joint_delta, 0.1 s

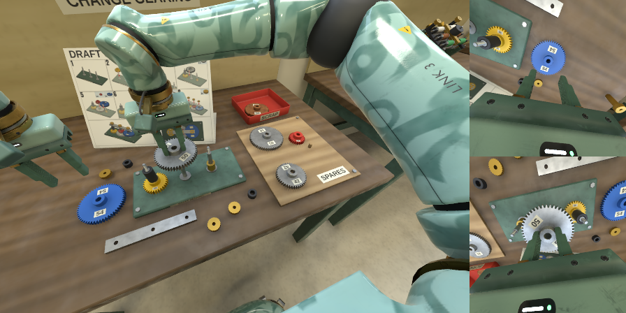R joints 126 8 -102 84 -100 100 -141, 531 12 125, -1 0 -100, -5 100 0, 29. L joints 130 47 -107 105 -108 104 -147, 529 231 125, 1 0 -100, -18 98 0, 45. Torso joints 175. Base. Camera 218 -27 413, 62 -23 -75, -35 -94 0

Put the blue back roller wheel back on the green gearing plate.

R484501495508492485508488 L500500500501500500501500
